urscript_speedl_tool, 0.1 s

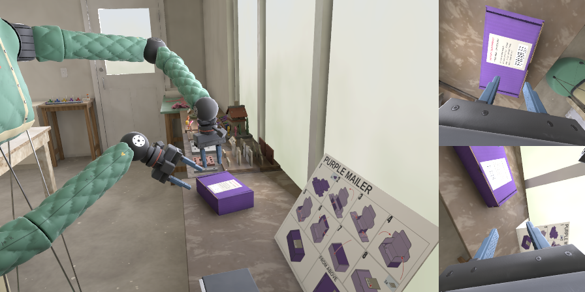R -100 389 944, 80 58 16, 57 -82 11, 60. L -43 410 1136, 6 100 3, -91 7 -40, 50. Base. Camera 560, -1 29 96, 100 4 0

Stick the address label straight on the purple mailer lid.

speedl(in_tool([0.006, 0.001, 0.003, 0.00, 0.00, 0.00]), a=5) # right
rq_move(117) # right
speedl(in_tool([-0.174, 0.039, -0.107, 0.02, 0.03, 0.00]), a=5) # left
rq_move(123) # left
set_base([0.000, 0.000, 0.00])
